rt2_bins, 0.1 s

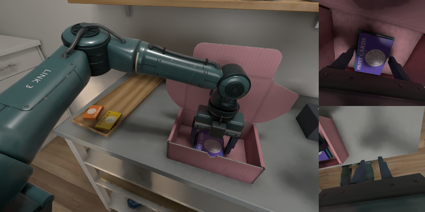R 380 -236 962, -1 -1 -100, 3 -100 1, 32. L 426 -4 851, -1 1 -100, 4 -100 -1, 90. Base. Head 22 38. Camera 110 32 1214, 73 29 -62, 37 -93 0

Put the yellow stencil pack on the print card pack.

0 128 128 128 128 128 128 180 127 128 138 128 128 128 45 128 128 128 128 128
